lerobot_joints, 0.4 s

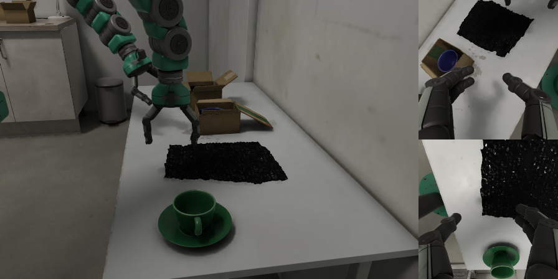R joints -18 17 -12 19 20 18 26, 588 109 95, -3 -1 -100, 100 -2 -3, 97, tips 0 -58 146, 12 56 147, -12 57 147. L joints 29 11 27 32 -11 5 -26, 557 348 135, 50 -42 -76, -83 -49 -28, 50, tips 0 35 145, 12 -33 146, -12 -33 146. Camera 564 -649 447, 14 89 -43, 99 -16 1
{"right_j1.pos": -17.7, "right_j2.pos": 16.9, "right_j3.pos": -12.3, "right_j4.pos": 18.8, "right_j5.pos": 19.5, "right_j6.pos": 18.2, "right_j7.pos": 26.4, "right_grip.pos": 77, "right_thumb_x.pos": 0.0, "right_thumb_y.pos": -57.7, "right_thumb_z.pos": 145.6, "right_index_x.pos": 11.5, "right_index_y.pos": 56.3, "right_index_z.pos": 146.9, "right_middle_x.pos": -11.5, "right_middle_y.pos": 56.8, "right_middle_z.pos": 146.7, "left_j1.pos": 28.7, "left_j2.pos": 10.9, "left_j3.pos": 26.9, "left_j4.pos": 31.6, "left_j5.pos": -10.6, "left_j6.pos": 5.4, "left_j7.pos": -26.1, "left_grip.pos": 40, "left_thumb_x.pos": 0.0, "left_thumb_y.pos": 34.5, "left_thumb_z.pos": 145.5, "left_index_x.pos": 11.5, "left_index_y.pos": -32.9, "left_index_z.pos": 146.4, "left_middle_x.pos": -11.5, "left_middle_y.pos": -32.9, "left_middle_z.pos": 146.4}

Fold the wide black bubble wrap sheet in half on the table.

{"right_j1.pos": -18.3, "right_j2.pos": 18.4, "right_j3.pos": -13.9, "right_j4.pos": 16.8, "right_j5.pos": 20.2, "right_j6.pos": 19.2, "right_j7.pos": 36.6, "right_grip.pos": 78, "right_thumb_x.pos": 0.0, "right_thumb_y.pos": -58.1, "right_thumb_z.pos": 146.0, "right_index_x.pos": 11.5, "right_index_y.pos": 56.7, "right_index_z.pos": 146.9, "right_middle_x.pos": -11.5, "right_middle_y.pos": 56.6, "right_middle_z.pos": 146.5, "left_j1.pos": 28.7, "left_j2.pos": 10.9, "left_j3.pos": 26.9, "left_j4.pos": 31.6, "left_j5.pos": -10.7, "left_j6.pos": 5.4, "left_j7.pos": -26.2, "left_grip.pos": 40, "left_thumb_x.pos": 0.0, "left_thumb_y.pos": 34.5, "left_thumb_z.pos": 145.6, "left_index_x.pos": 11.5, "left_index_y.pos": -33.3, "left_index_z.pos": 146.5, "left_middle_x.pos": -11.5, "left_middle_y.pos": -33.3, "left_middle_z.pos": 146.5}
